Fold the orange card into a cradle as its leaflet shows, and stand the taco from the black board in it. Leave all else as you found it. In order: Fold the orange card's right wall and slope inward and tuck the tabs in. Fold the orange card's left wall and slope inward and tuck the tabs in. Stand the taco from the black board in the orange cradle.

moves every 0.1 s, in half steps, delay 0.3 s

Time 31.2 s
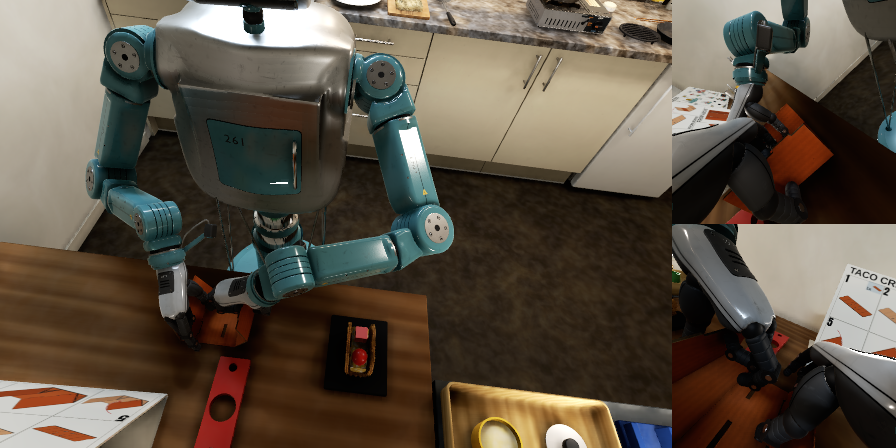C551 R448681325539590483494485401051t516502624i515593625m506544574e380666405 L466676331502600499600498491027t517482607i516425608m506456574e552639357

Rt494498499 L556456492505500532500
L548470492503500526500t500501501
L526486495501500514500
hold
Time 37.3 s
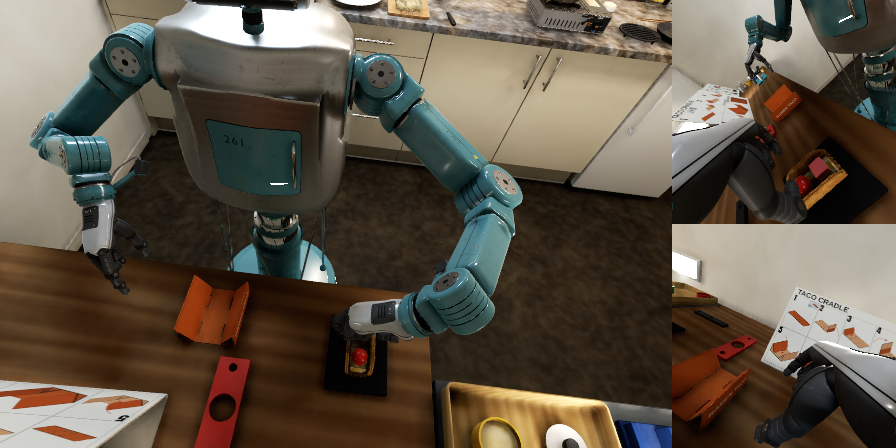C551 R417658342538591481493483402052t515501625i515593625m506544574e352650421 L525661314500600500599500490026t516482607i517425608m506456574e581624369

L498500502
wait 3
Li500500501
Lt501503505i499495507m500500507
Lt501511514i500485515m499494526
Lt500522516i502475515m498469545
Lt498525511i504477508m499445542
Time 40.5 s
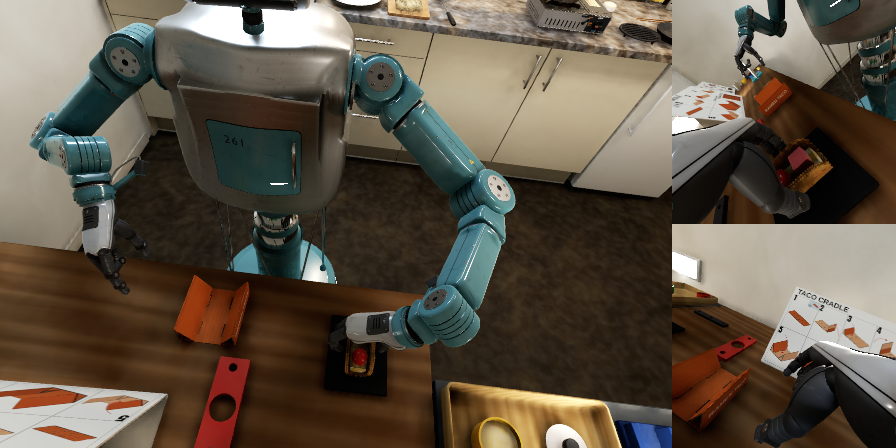C551 R417658342538591481493483402052t515501625i515593625m506544574e352650421 L525674315499600500599501489058t515491625i521417625m504417625e581629371

Lt500496500i500505500m500505500
Lt500501500i500501500m500505500
Lt500497500i500501500m500501500
Lt500493499i500503499
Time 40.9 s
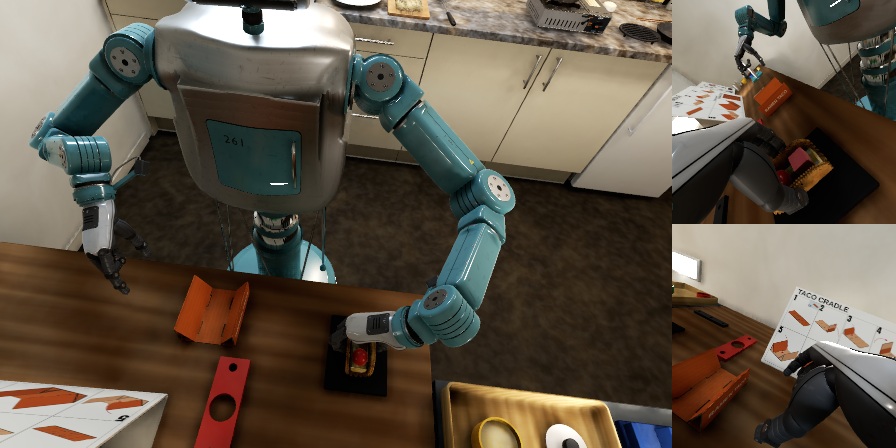C551 R417658342538591481493483402052t515501625i515593625m506544574e352650421 L525674315499600500599501489050t515487625i521422625m504422626e581629371

Lt500492499m500500499
Lt500492499i500505499m500503499
Lm500504499
Lt500494500
hold
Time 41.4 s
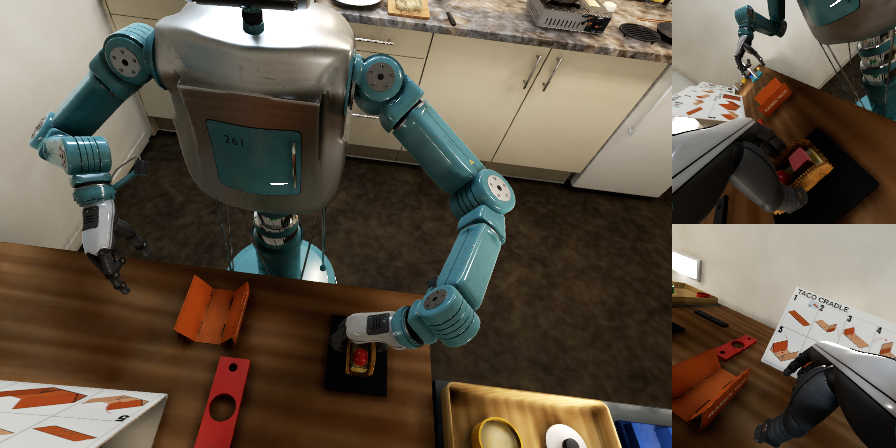C551 R417658342538591481493483402052t515501625i515593625m506544574e352650421 L525674315499600500599501489047t515485624i521423625m504423625e581629371

hold
L500490500
L500478500
L494458500
L486440503
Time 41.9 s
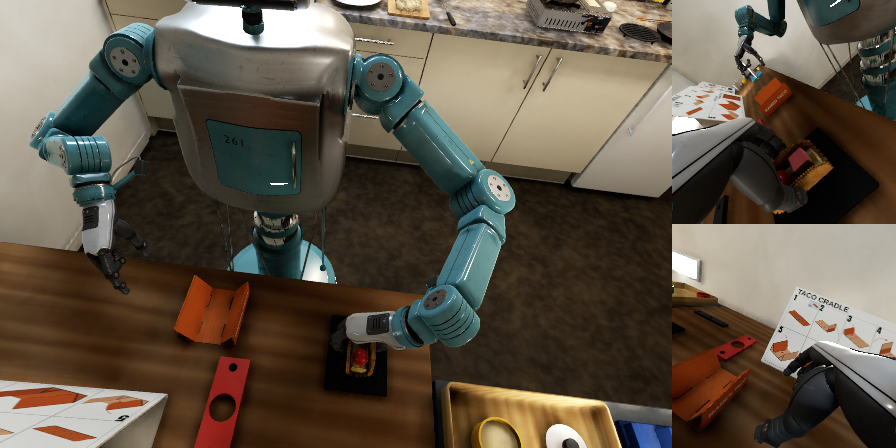C551 R417658342538591481493483402052t515501625i515593625m506544574e352650421 L525674315499600500599501489047t515486625i521424625m504424625e581629371

L464434508
L437440515500498500500
L413458522e477492473
L401476526
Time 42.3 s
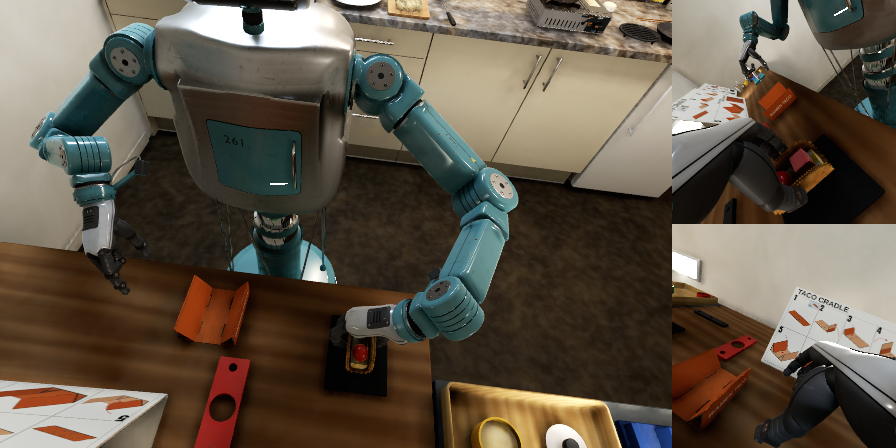C551 R417658342538591481493483402052t515501625i515593625m506544574e352650421 L523664315500600500599501489047t515486625i521424625m504424625e581626369

L397490525
L397494525
L397498525500498500500
L397498525
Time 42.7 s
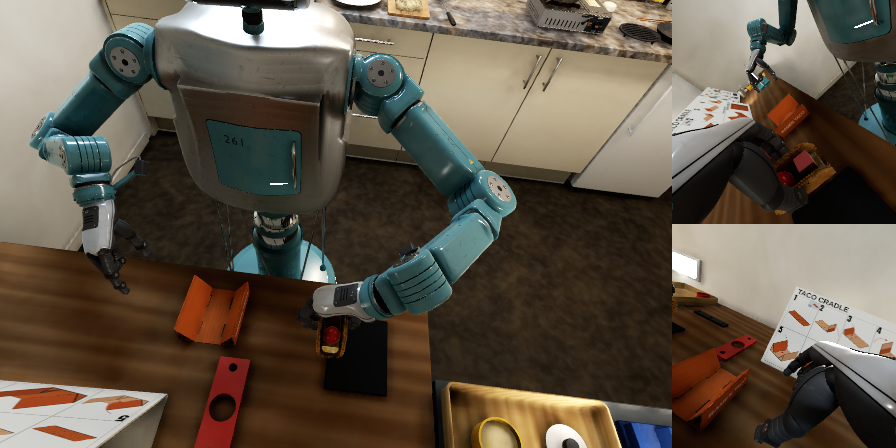C551 R417658342538591481493483402052t515501625i515593625m506544574e352650421 L508657319500600500599500490048t515487625i521424625m504424625e577625365

L399502526
L399504526
L399508526
L399512526
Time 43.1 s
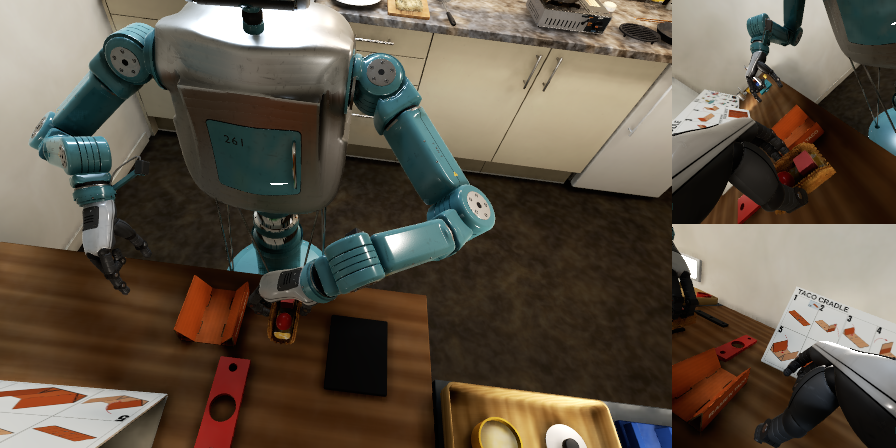C551 R417658342538591481493483402052t515501625i515593625m506544574e352650421 L483656325500600500600500491048t515487625i521424625m504424625e562629356

L409516522500498502500
L425518519e446506488
L447516514
L466510508
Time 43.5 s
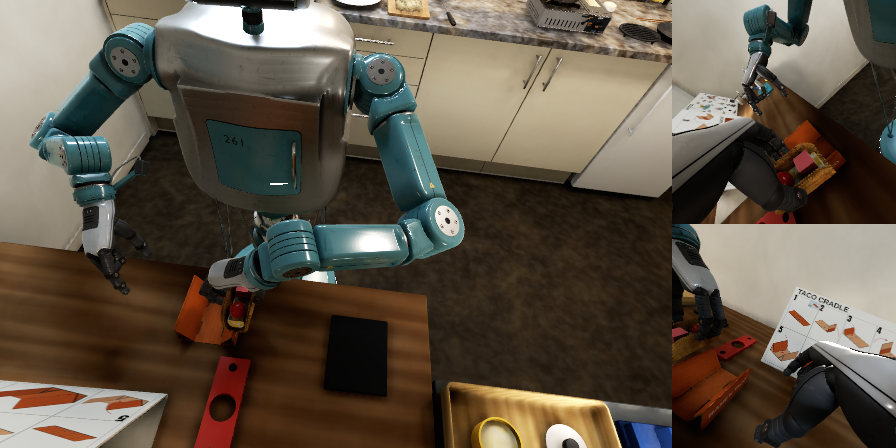C551 R417658342538591481493483402052t515501625i515593625m506544574e352650421 L462658331500600501600500491048t515487625i521424625m504424625e547631351

L482506505
hold
hold
hold
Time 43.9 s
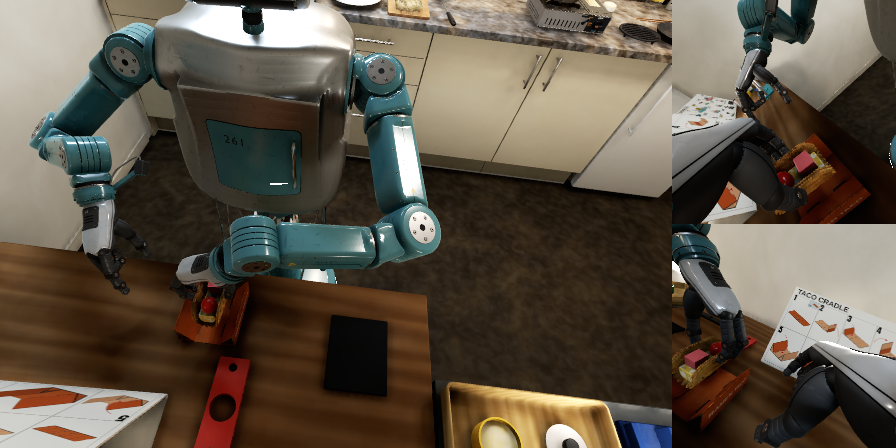C551 R417658342538591481493483402052t515501625i515593625m506544574e352650421 L452661333500600501600500492048t515487625i521424625m504424625e541632350

hold
L502518500
L502536500
L502546498500502500500
L502544498
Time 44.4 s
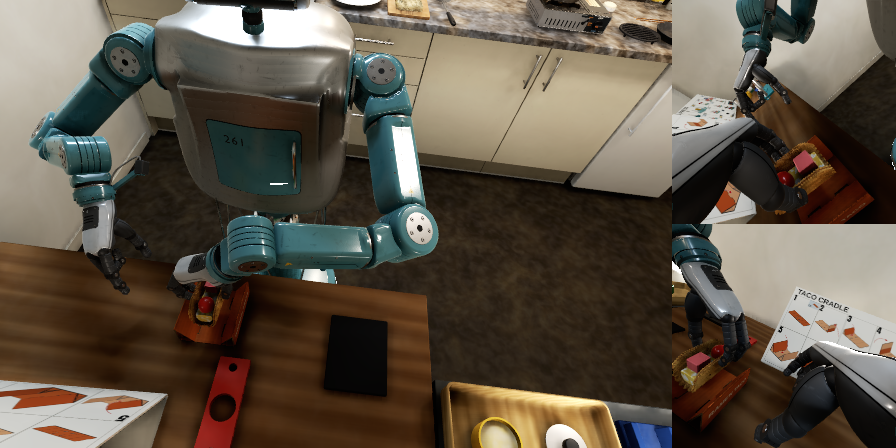C551 R417658342538591481493483402052t515501625i515593625m506544574e352650421 L452662333499600500600501492048t515487625i521424625m504424625e541633351

L502534500
L500522500t501493499i499504500m500502500
hold
hold
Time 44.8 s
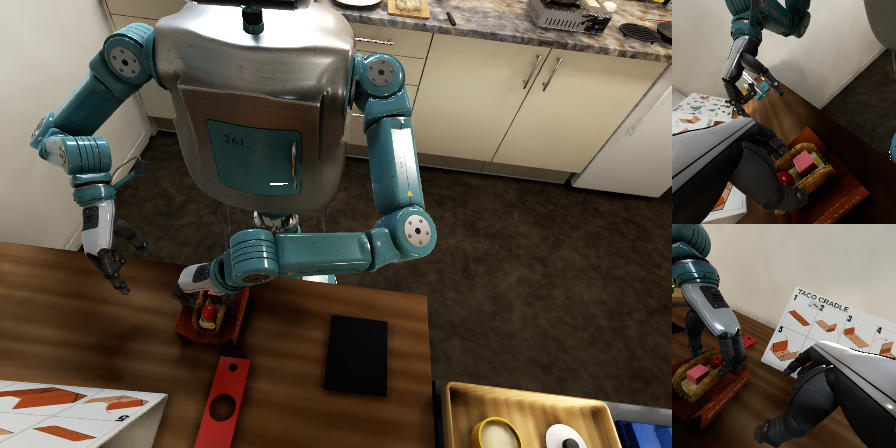C551 R417658342538591481493483402052t515501625i515593625m506544574e352650421 L452671333500600501600501491048t515487625i521424625m504424625e541637353

hold
hold
hold
L500502500
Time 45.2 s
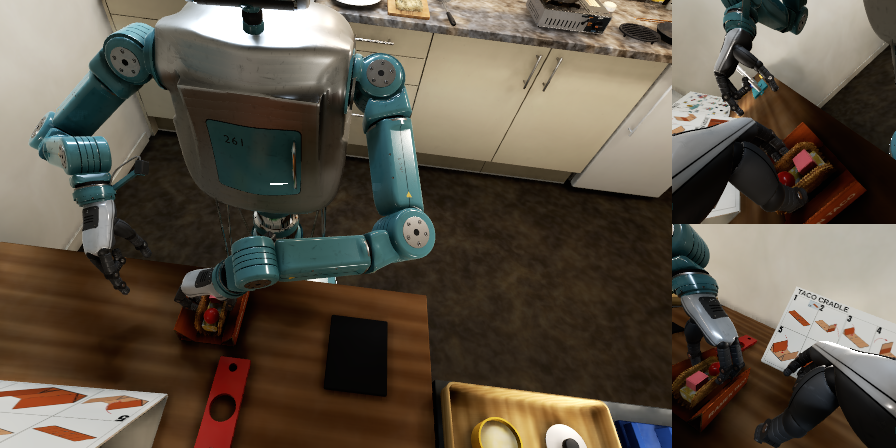C551 R417658342538591481493483402052t515501625i515593625m506544574e352650421 L452673333499600500600501491048t516486624i521423625m504423626e541637353

L500508500
L500512500
L500512500
L500498500
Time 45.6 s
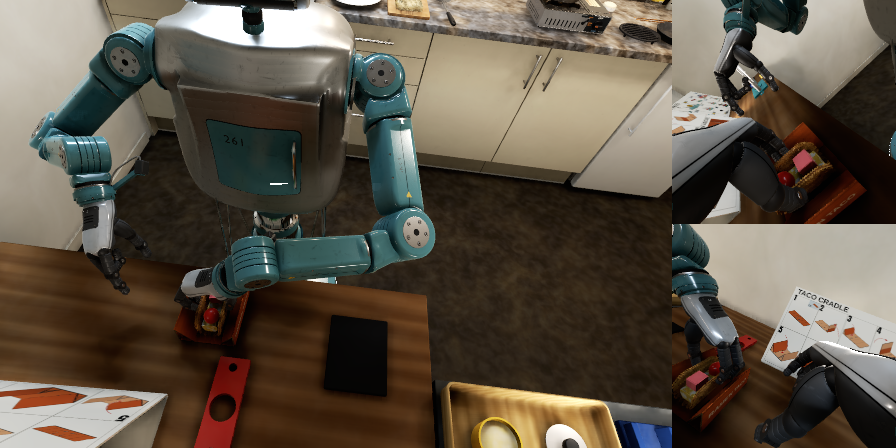C551 R417658342538591481493483402052t515501625i515593625m506544574e352650421 L452673333499600500600501491048t516486624i521423625m504423626e541638353

hold
hold
hold
hold
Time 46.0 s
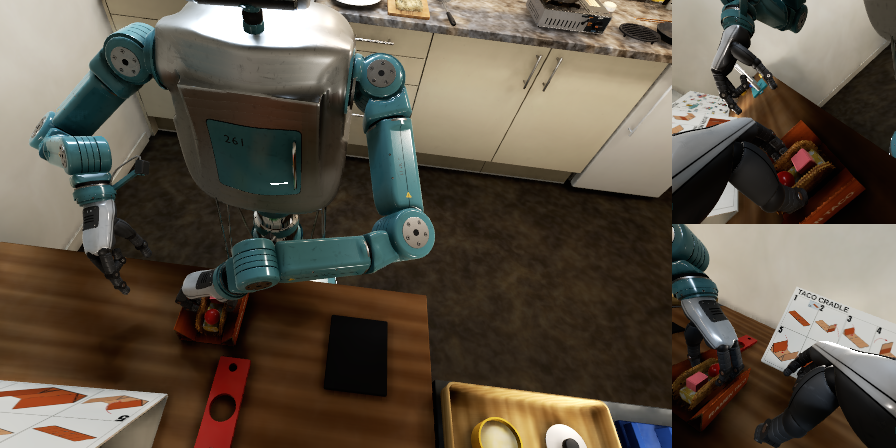C551 R417658342538591481493483402052t515501625i515593625m506544574e352650421 L452674333499600500600501491048t516487624i520424625m504423626e541638353

hold
L500498502500502500500t500495500i500503500
L500496502t500498500i500501500m500501500
L500492500t500501500i500499500m500499500
L500484500t500501500i500499500m500498500
L500466500t500502500i500498500m500498500
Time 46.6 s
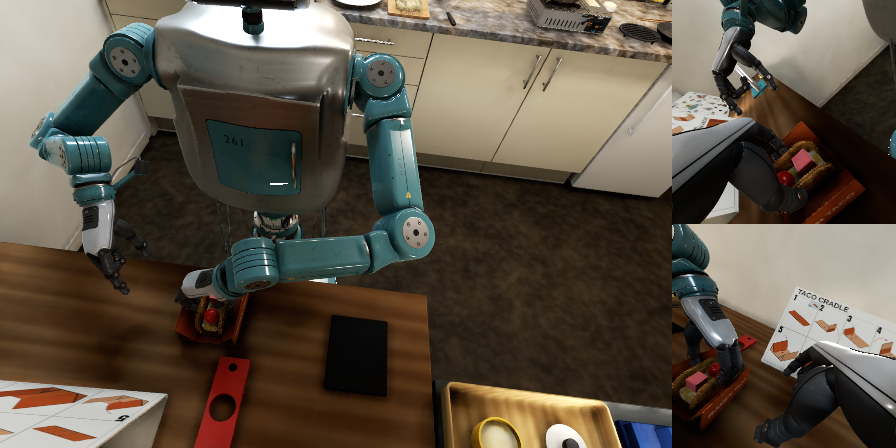C551 R417658342538591481493483402052t515501625i515593625m506544574e352650421 L452673333499600500599501490048t515487624i520423626m504423626e541638353

L502450500t500502500i500497500m500497500
L510436502t500503500i500496500m500497500
L524430503t500501500m500496500
L552432506t500499500
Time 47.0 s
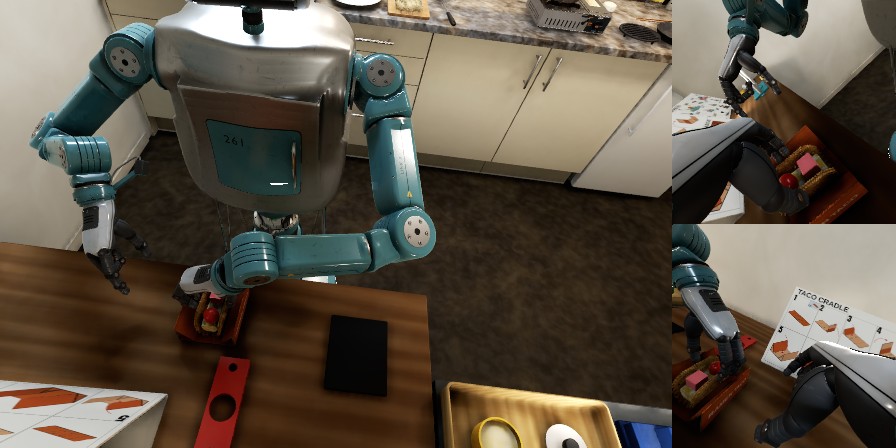C551 R417658342538591481493483402052t515501625i515593625m506544574e352650421 L452667333499600500599501490053t515489624i521421626m504421626e541635352

L578440509
L596452512
L600466512
L592480512
